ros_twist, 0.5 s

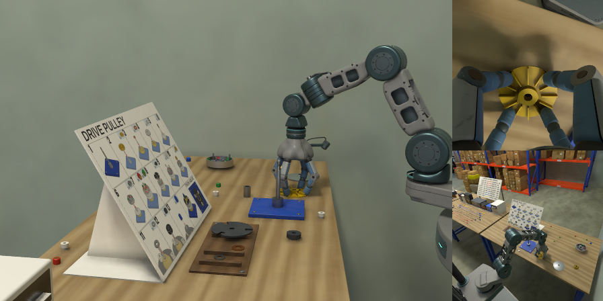R 579 -180 19, 0 0 -100, 37 93 0, 65, tips 0 -42 157, 43 0 157, 0 42 158, -41 0 158. Base. Camera 362 1422 473, 26 -94 -21, -96 -27 1

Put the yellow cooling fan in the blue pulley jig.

twist: {linear: {x: 0.002, y: 0.001, z: 0.052}, angular: {x: 0.00, y: 0.00, z: 0.00}}
gripper: {position: 0.051}
thumb: {thumb_x: 0.000, thumb_y: 0.000, thumb_z: 0.000}
index: {index_x: 0.000, index_y: 0.000, index_z: 0.000}
middle: {middle_x: 0.000, middle_y: 0.000, middle_z: 0.000}
ring: {ring_x: 0.000, ring_y: 0.000, ring_z: 0.000}
cmd_vel: {linear: {x: 0.000, y: 0.000}, angular: {z: 0.000}}
